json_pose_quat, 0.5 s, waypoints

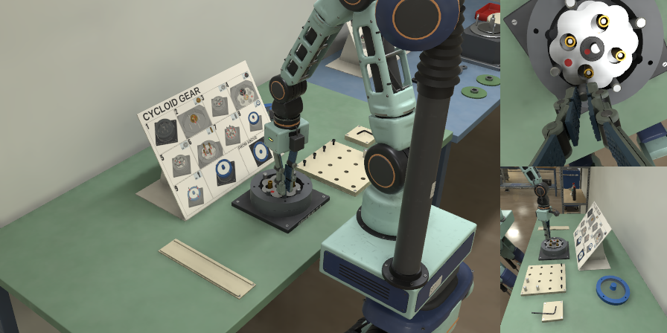R 360 -53 81, 0 0 -100, -24 -97 0, 11. Base. Camera -492 1080 1064, 54 -64 -55, -76 -65 0
{"arm": {"position": [0.360, -0.053, 0.081], "rotation": [0.000, 0.993, -0.120, 0.000], "gripper": 0.011}, "base": [0.000, 0.000, 0.000]}

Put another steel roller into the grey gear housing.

{"arm": {"position": [0.360, -0.053, 0.066], "gripper": 0.000}}
